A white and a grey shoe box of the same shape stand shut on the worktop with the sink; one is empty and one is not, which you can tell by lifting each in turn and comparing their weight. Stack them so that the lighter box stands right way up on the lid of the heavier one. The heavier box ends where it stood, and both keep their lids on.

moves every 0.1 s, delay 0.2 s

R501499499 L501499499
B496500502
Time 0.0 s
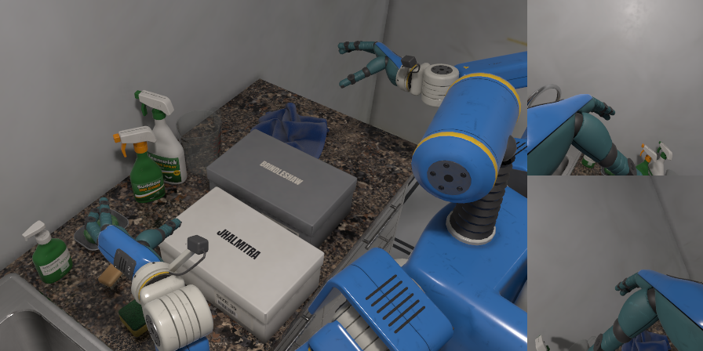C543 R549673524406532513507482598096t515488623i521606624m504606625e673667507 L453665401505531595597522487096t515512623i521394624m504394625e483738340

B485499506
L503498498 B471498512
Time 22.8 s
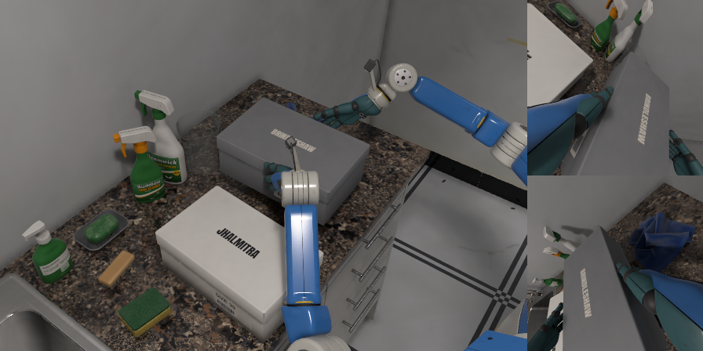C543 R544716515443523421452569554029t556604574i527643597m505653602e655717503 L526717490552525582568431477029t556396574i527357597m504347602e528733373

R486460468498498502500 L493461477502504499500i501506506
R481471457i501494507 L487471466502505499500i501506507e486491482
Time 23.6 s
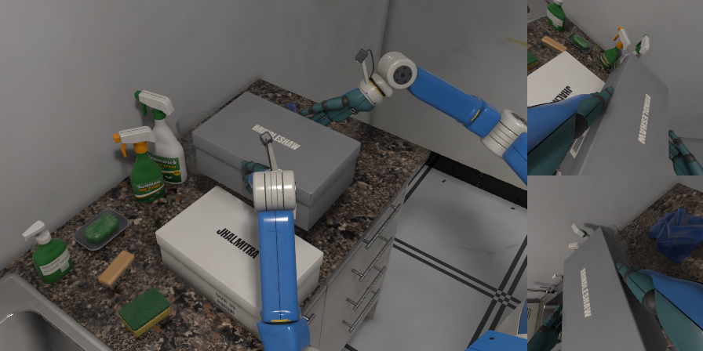C543 R532698490441523423455569556029t556604574i527643597m504653602e647709504 L513698465554525580568431475029t556396574i527357597m504347602e518725362

R478497447e474501495 L483497457
R478497447498498502500m501495506e472500494 L483498457502506499500
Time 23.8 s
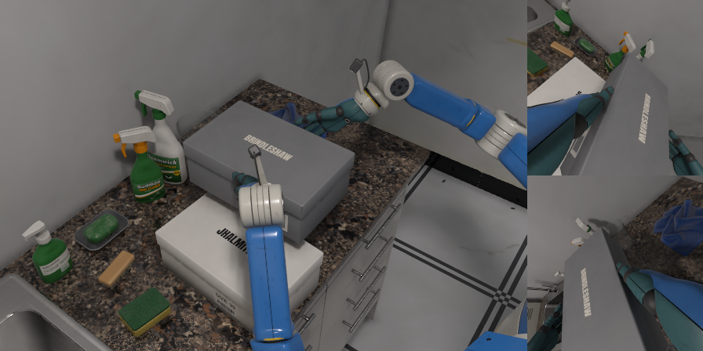C543 R528697480439523424455569557030t556604574i527644597m504653602e643709504 L508698456556524579567431474029t556396574i527357597m504347602e517726355

R477496447498499502500e470498493 L482498457i500505505m501505505
R478498448499499502500e469502491 L482498458502505499500
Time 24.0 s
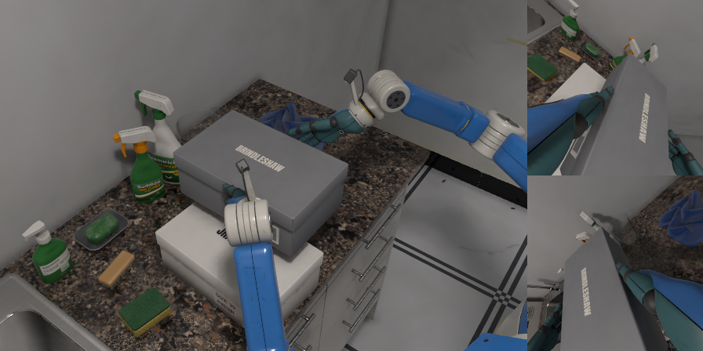C543 R522697468439523425456569557030t556604574i527644596m504654601e636708502 L503698444557524578567431473029t556396574i527357597m504347602e516728345

R480502452i501495505e469504489 L484502462502505499500
R482508457498498502500 L487509467502505499500
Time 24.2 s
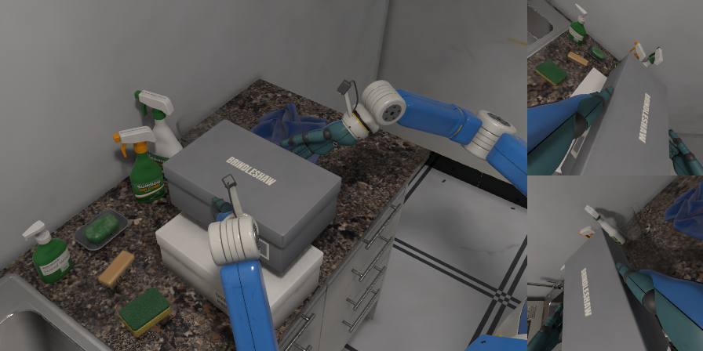C543 R518697459437523426457569558030t556604574i527644597m504654602e630707501 L498698435558524578566431472029t556396574i527357597m504347602e515728339

R488515470i501496504m501495505 L494516479502505499500
R495519483 L500519492m502504505
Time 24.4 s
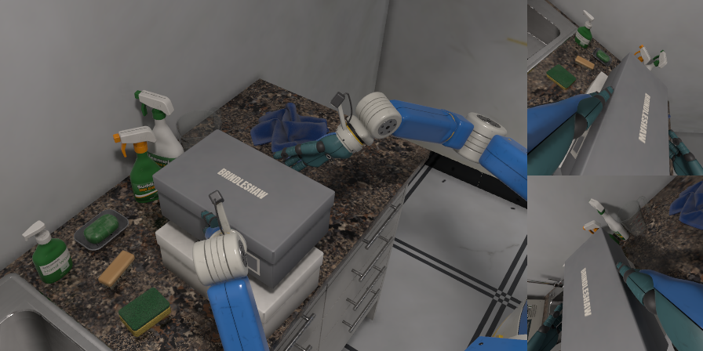C543 R515699453437524426457569558030t556604574i527644597m504654602e627707500 L495699429559525577566431472029t556396574i526357597m504347602e515729336

R499517492i501495505 L505516500
R500510496m502494506 L507510503
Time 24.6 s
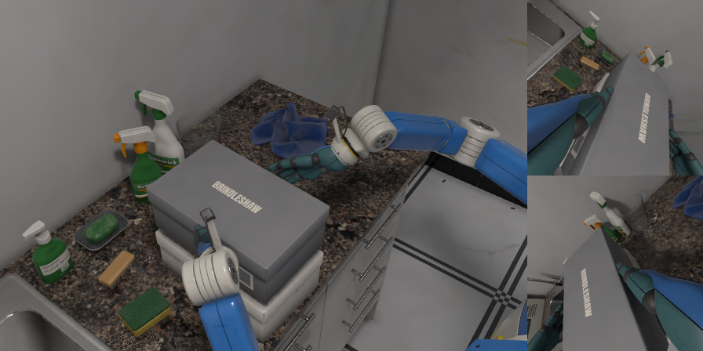C543 R512703448437523426457569559030t556604574i527644596m504654601e624709498 L492703425560524577566431471029t556396574i526357597m504347602e517731332

R500503496 Li501505506
Ri501495505 L506500503m502505505
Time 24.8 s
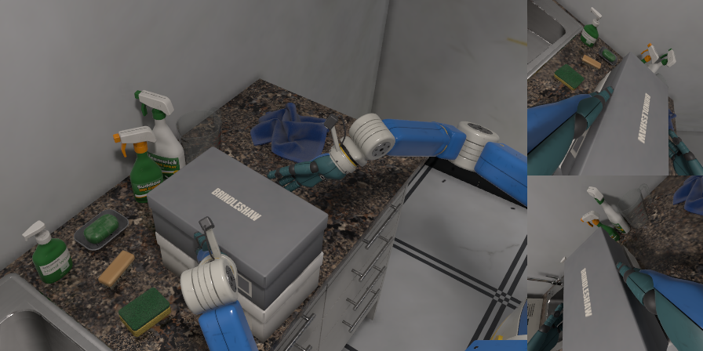C543 R512706448437523426457569558030t556604574i527644596m504654601e624711498 L492707424560524576566431471029t556396574i526356596m504346602e518733330

R500498494m501494506
Rm501494507 Lm502504504
